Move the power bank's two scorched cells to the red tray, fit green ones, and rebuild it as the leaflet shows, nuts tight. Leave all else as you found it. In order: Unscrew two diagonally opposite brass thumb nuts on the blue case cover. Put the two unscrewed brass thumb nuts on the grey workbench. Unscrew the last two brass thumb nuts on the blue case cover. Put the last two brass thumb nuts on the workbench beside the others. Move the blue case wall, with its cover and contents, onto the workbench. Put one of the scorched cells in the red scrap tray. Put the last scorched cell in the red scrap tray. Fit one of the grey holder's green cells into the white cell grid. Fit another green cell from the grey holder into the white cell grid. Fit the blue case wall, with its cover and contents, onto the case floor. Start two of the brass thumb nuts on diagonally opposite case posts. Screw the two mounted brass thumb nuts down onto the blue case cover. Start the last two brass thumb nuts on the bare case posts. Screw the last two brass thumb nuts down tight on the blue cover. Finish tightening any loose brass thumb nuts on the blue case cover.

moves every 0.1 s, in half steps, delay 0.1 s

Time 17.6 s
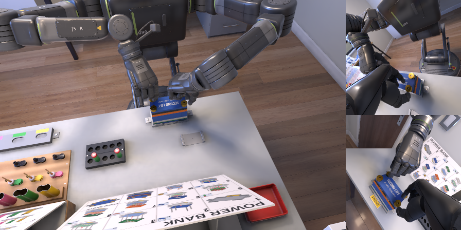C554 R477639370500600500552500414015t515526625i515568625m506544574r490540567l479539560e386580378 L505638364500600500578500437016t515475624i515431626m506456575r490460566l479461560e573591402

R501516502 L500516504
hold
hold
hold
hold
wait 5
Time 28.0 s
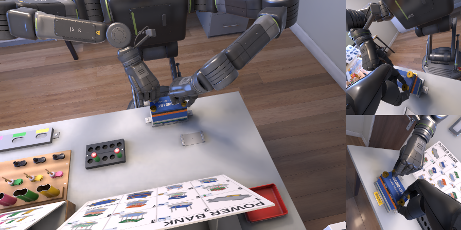C554 R477642370499600500570500428006t517532624i516562625m507544565r490541557l479541552e383573382 L505642365500600500590500456008t515470624i516438625m507456565r490459558l479460553e576585407

R499498503500428500500e480522504 L500498500500426500500t502487496i502514495m500499498l500499499e531466544
R500498500499426498500 L500498500500426500500t502489497i502512496r500499499
R500498500499424498500t499516494r500502499 L501498502498426501500t502487496i502513496r500498499l500499499e508442542
R498498501500424500500 L501498502498426501500t501486496i502515495e499436539
R499498503500424500500 L501498502500426500500t501485496
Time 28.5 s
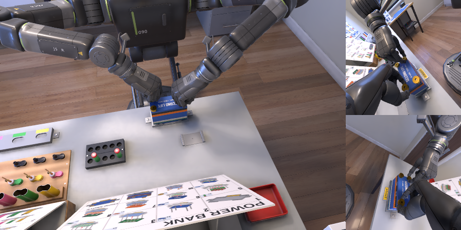C554 R477642370500600500599500487007t517532624i515562625m507545563r490542556l478542551e377582383 L505642365500600500597500522007t515469624i516438625m507455563r490458556l478458551e583575418

R501498502500428500500 L501498502500428500500
R501498502500440500500 L499498503500442500500
R501498502500456500500 L499498503500456500500
R501498502500464500500 L501498502500464500500e422430516
R501498502500466500500 L501498502499466498500e438452512
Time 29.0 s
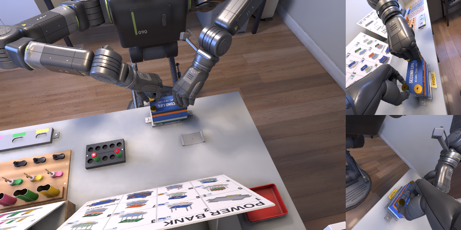C554 R477642370500600500590500543007t516532624i515562625m507545563r490543556l478542551e382592377 L504642364500600500570500571007t515469624i515438625m507455562r490457556l478458551e570552426

R501498502500464500500 L501498504499464498500e458470508
R501498502498462501500 L503498503500460500500e467480505
R501498502498460501500t499515495i503483494 L501498502500460500500e482492499
R501498502501458502500 L501498502500456500500e503508490
R501498502501446502500 L501500502498444501500e517524478
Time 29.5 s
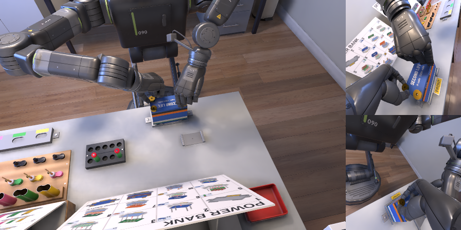C554 R477642370501600500571500570007t516532624i515562625m507545563r490543556l478542551e389595373 L505642365501600500544500590007t515468624i515438625m507455562r490457556l478458551e559544428

R501498502498434501500 L500498500498432501500e513530467
R501498502498428501500 L501498502500426500500e503534458
R501498502500428500500 L501498502500428500500e492534454
R501498502500440500500 L501498502500440500500e487530458
R501498502500456500500 L501498502500456500500e487522468
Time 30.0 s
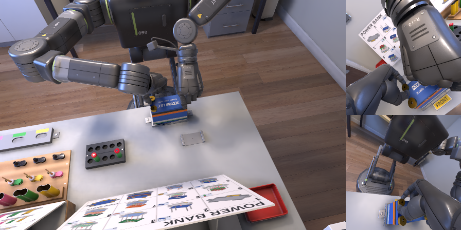C554 R477642370501600500521500598007t516532624i515562625m507545563r490543556l478542551e403597369 L505642365500600500486500599007t515468624i515438625m507455562r490457556l478458551e561551419

R500498504499476503500 L501498502500476500500
hold
hold
R501496502500500500500t499512497i502488496 Lt501489496i502512496
R501492502t500504499i501496499 L501494502t500496499i500504499
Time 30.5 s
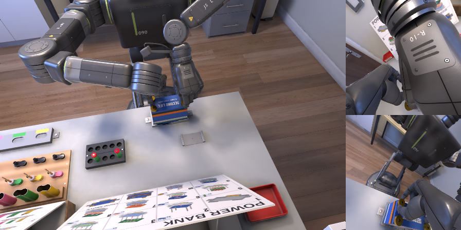C554 R477642370500600500500500600007t516531624i516561625m507545563r490543556l478542551e409597368 L505642364500600500466500594007t515469624i515438625m507455562r490457556l478458551e559554415

R501488502500506500500t500499500i500501500 L501488502500504500500t500501500i500499500
R499482503500516500500i500501500 L501482502500514500500t500501500i500499500
R499480503500540500500t500499500i499502500e466486507 L499480503500540500500t500501500i500498500
R499484503500564500500t500498500i500502500m500500501e442488512 L499482503500564500500t500502500i500497500
R500488500500580500500t500496500i500504500m500501504r500499502l500499501e429490518 L501488502500580500500t500504500i500496500m500501505r500502503l500502504
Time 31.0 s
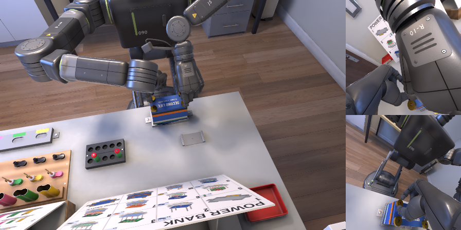C554 R477640370500600500514500599009t515530624i515563625m507545563r490543556l478542551e406595368 L505640364500600500479500598010t515470624i515437625m507455562r490457556l478458551e563554418

R500492500499586498500i500503500m500499507r500498506l501498505e423492522 L501492502500588500500m500501504r500503504l500501503
R501494502499586498500m500499504r500498504l500499504e422488527 L501496502500586500500m500500506r500500505l501502506
R499496503500580500500m499499506r500499506l500499503 L501498502498580501500m500500503r500501503l501500503
R498496501500576500500m499499504r500499505l501498503 L498496501499576503500r500500502l500500503e559580496
R498498501499574498500m500499504l501499503 L498496501500574500500m500500502r500500502l500500502e560608482
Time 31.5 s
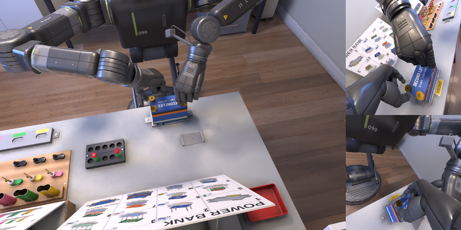C554 R477638370500600500577500564014t515526624i515567625m507544569r490541561l478540555e387592374 L505638365501600500550500586015t515474624i515432625m507456569r490459561l478460556e580563424

R501500502499576498500m500500502r500500502 L503500501500576500500r500500502e545622473
R499500503500578500500r500500501l500500501 L503500501500580500500m500500502r500500502
R499496503500580500500l500500501e477436535 L501498502500582500500m499500502r500500502l501500501
R500496504499576498500m500500501l500500501 L497498503498578501500m499500502r500500502
R500496504499574498500e506426530 L499500503498576501500m500500502
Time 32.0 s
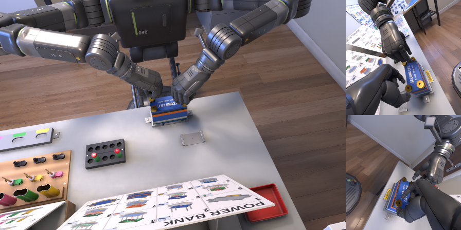C554 R477638370499600500600501499014t515526624i515568625m506543573r490540566l479538559e377582382 L505638364501600500594499534015t515474624i515432625m506456571r490459564l478460559e589587418

R499498503502574499500 L501500502500574500500m500500502l500501501
R501498502500574500500e525460507 L500498500500574500500m500500502
R501498502500576500500e526500485 L498498501500574500500
R501498502500580500500e532526466 L498498501499578498500
R500498500500592500500e560510463 L498498501499590498500
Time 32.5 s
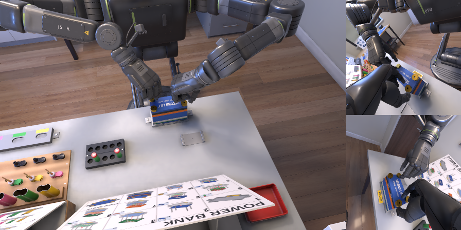C554 R477638370500600500578500437014t515526624i515568625m506543574r490540566l478539559e381570386 L505638365500600500595500467015t515474624i515432625m506457574r490459566l479461560e581596407

R500498500500604500500 L499498503499602498500
R501496504500612500500 L501500502499612498500e408500449
R501496504499614503500 L501500502499612498500e407478457
R501500502499602503500 L499500503499600498500e420454474
R499506503501582502500 L501504502499582498500e439460483
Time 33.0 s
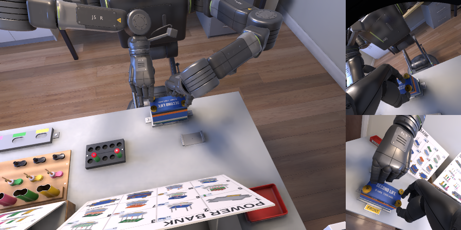C554 R477638370501600500497500400014t515526624i515568625m506543574r490540566l478539559e404565379 L505638364499600500531500405015t515474624i515432625m506457574r490459566l479461560e561596395

R499510503501558502500 L501508502499558498500
R501516502501536502500 L501514502499536498500e475492493
R501516502500520500500 L501514502499520498500e483490496
R500512504500510500500 L501512502499508498500e491492499
R499506503 L499508503e496496500
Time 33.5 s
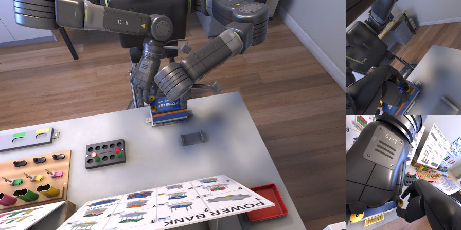C554 R477641370500600500451500413014t515526624i515568625m506543574r490540566l478539559e418565378 L505641364500600500484500401015t515474624i515432625m506457574r490459566l479461560e551590393

hold
hold
hold
hold
R501498504500496500500t500501500i500498500 L499498503500498500500t500498500i499501500
R501500504500494500500t500504500i500496500 L499498503500496500500t500496500i500504500
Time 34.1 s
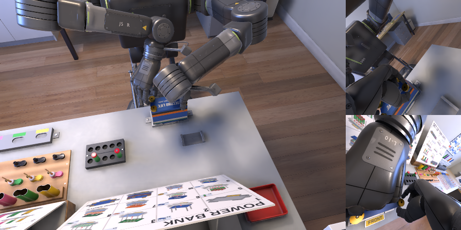C554 R477642370500600500449500414014t515526624i515568625m506543574r490540566l478539559e418566378 L505642365500600500483500402015t515474624i515432625m506457574r490459566l479461560e551589393

R499500503500492500500i500496500 L500498500500494500500t500496500
R499498503500492500500t500504500i500496500 L500498500500492500500t500496500i500505500
R499498503500490500500t500503500i500495500 L499498503500488500500t500496500i500505500
R501498502500486500500t500503500i499500500 L499498503498484501500i499500500
R501498502500472500500t500502500i501496499 L501498502498474501500t500496499i501506498l500500499
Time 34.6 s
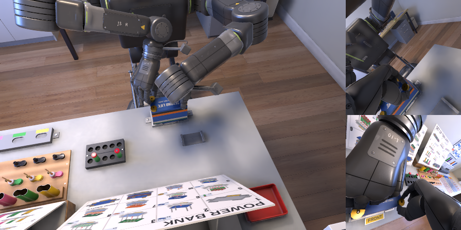C554 R477642370500600500456500410008t515530624i515564626m506543574r490540566l478539559e417566378 L505642364500600500489500401009t515470624i515436626m506457574r490459566l479461560e552589393

R501498502500458500500t500508498i502490497m500500498r500500498l501501499e465498503 L501498502500458500500t501489497i502512496m500500497r500500497l501500497
R499498503500444500500t501514495i503483494m500500497r500500497l501501497 L501498502500442500500t501487495i502515495e533496513
R499498503500432500500t501516495i503482494m500500497r500500497 L501496502500432500500t502487495m500500497r500500497l501499497
R499498503499426498500t501516495m500500497r500500497l501500498 L501496502500428500500t502489496i502512496m500500497r500500497l501499497
R499498503499426498500m500500497r500500497l500500498 L499498503501426502500t503487496i502514495m500500497e556500527
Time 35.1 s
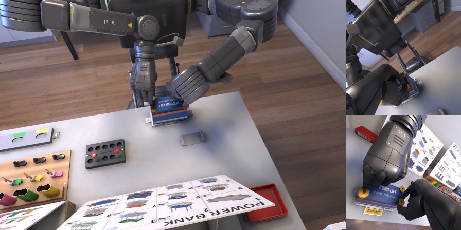C554 R477642370500600500496500400006t516532624i516562625m506543572r490540563l479540557e406567378 L505642364501600500531499405006t514468624i515438625m506456571r490459563l479461557e559589396

R501498502500426500500m500500497l500500498 L499496503499426503500t504485496i503515495m500500497r500500497l500500498
R501498502500426500500m500500497r500500497l500500498e424528514 L501496502498426501500t503487496i502512496m500500497l500500498
R499498503500426500500 L501496502498426501500t503492498i501507498m500500497r500499497l500500498
R499498503499426498500m500500497r500501497l500501498 L501496504500426500500t503490498i501508498m500500497l500499498e551482542
R499498503500426500500 L501496504501426502500t503488497i501510497m500500497r500499498
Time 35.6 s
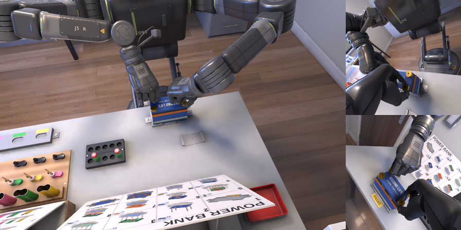C554 R477642370500600500559500419006t515532624i516562625m507544567r490540559l479540554e386574381 L505642364501600500583499445007t514469624i516438625m506456567r490459559l479460553e574588404

R499498503500426500500t503516495m500500497l500501498 L501496502499426503500t503487496i502512496l500499499e541474544
R501498502500426500500m500501498r500501499 L501498502498426501500t503485495i502514495m500499498r499499499l500499499
R499498503499426498500 L499498503500426500500t503487496i502512496e524456544
R499498503500426500500 L499496503500426500500t503486495i501514495r500499499
R499498503500426500500m500501499r499501499l500501500 L499496503498428501500t503485495i501515495r500499499
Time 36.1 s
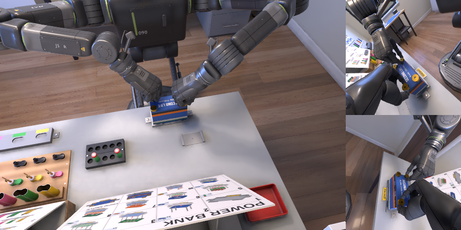C554 R477642370500600500597500474006t515532624i516562625m507544563r490542557l478541551e377582383 L505642364500600500600500510007t515468624i516438625m506455563r490458557l478459551e584580416

R501498502500426500500 L501498502498428501500
R499498503500430500500e523540476 L499496503500432500500t503488497i502511497
R499498503500436500500 L499496503500438500500t503490497i502509497e438404523
R499498503500442500500 L499498503500444500500t503492498i501507498
R499498503500448500500 L499498503500448500500t503490497i501509497e392400520
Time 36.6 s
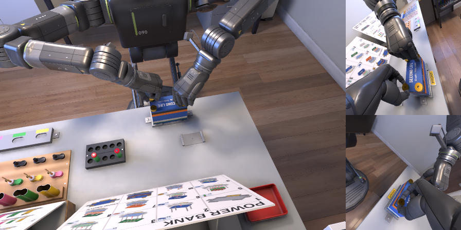C554 R477642370500600500593500536007t516532624i516562625m507545563r490542556l478542551e381592377 L505642364500600500575500566007t515469624i516438625m506455563r490457556l478458551e577559424

R499498503500454500500 L499498503500452500500t502492498i500507498e405426517
R499498503500458500500 L499498503500456500500t502493498i501506498e443462508
R501498502500458500500 L499498503500458500500t502494499e480492497
R501498502500456500500 L499498503500454500500t502493498e504510488
R501498502498444501500 L499498503500442500500t502494498e516524476
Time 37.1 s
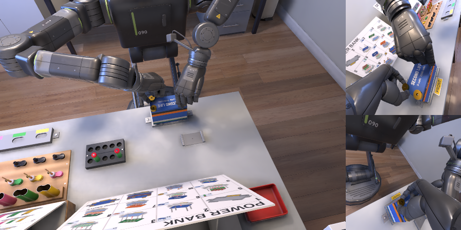C554 R477642370500600500570499571007t516532624i516562625m507545563r490542556l478542551e389596373 L505642365500600500542500591007t515469624i516437625m506455563r490457556l478458551e559543428

R499498503498432501500 L500496500500430500500t503492498i501508498e512530465
R499498503500426500500 L500498500498426501500t503490497i501510497e500534457
R499498503501430502500 L499498503498430501500t502488497i501511497e490534454
R499498503501444502500 L499496503500442500500t502486496i501512497e486528460
R501498502498460501500 L499496503502458499500t502484495i502514496e488520470
